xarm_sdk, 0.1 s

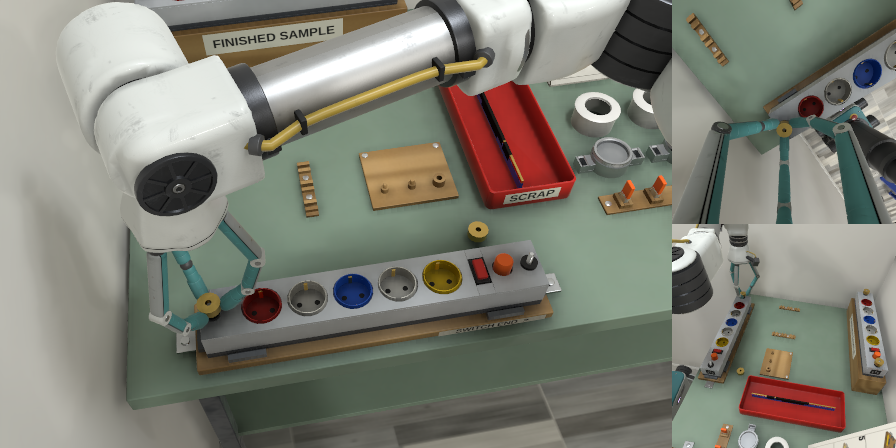R 477 185 73, 0 0 -100, -94 -35 0, 17, tips 0 -14 198, 13 8 199, -13 8 199. Camera 125 138 645, 58 -14 -80, -27 -96 -2
arm.set_servo_cartesian([476.6, 184.8, 73.3, 180.0, 0.0, -69.2])
arm.set_gripper_position(84)
arm.move_thumb(0.0, -14.3, 198.5)
arm.move_index(13.2, 7.5, 198.8)
arm.move_middle(-13.3, 8.4, 198.6)

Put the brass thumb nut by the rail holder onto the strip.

arm.set_servo_cartesian([476.0, 185.6, 72.5, 179.9, 0.0, -103.7])
arm.set_gripper_position(14)
arm.move_thumb(0.0, -3.6, 195.2)
arm.move_index(-4.8, 1.5, 192.8)
arm.move_middle(2.7, -3.6, 191.6)
